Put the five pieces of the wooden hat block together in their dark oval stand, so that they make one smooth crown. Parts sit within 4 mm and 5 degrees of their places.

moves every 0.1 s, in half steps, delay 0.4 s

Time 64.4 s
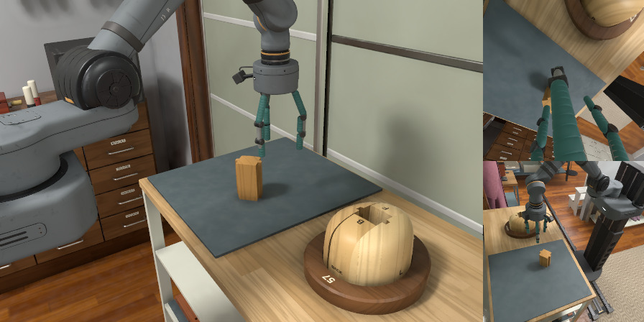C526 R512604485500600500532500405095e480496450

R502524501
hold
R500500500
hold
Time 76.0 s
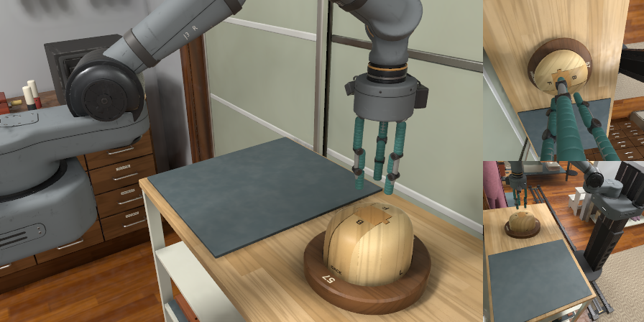C526 R557599426500600501458501409050e505502414

hold
hold
hold
hold
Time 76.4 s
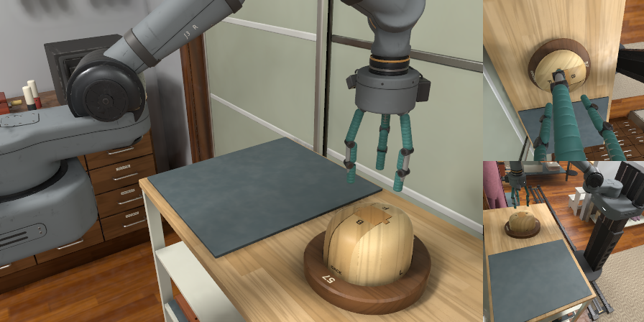C526 R557597426499600500458500409086e505501414

hold
hold
hold
hold
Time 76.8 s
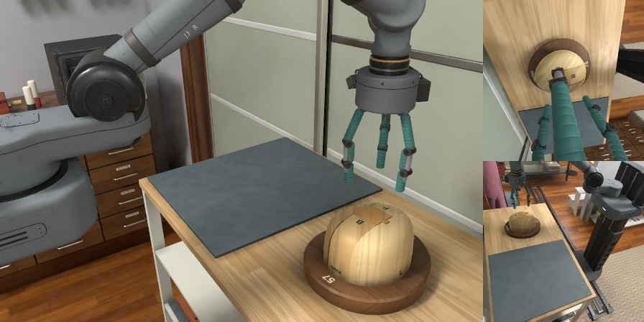C526 R557597426499600500458500409090e505501414

hold
hold
hold
hold
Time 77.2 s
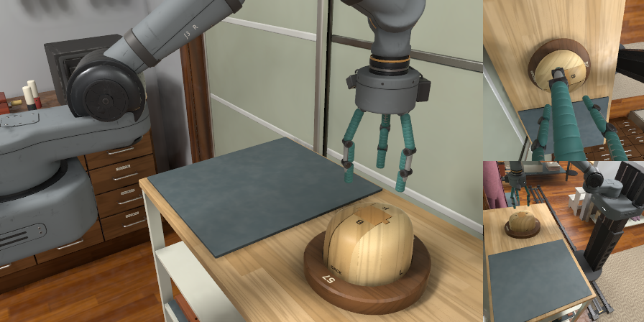C526 R557597426499600500458500409090e505501414

done
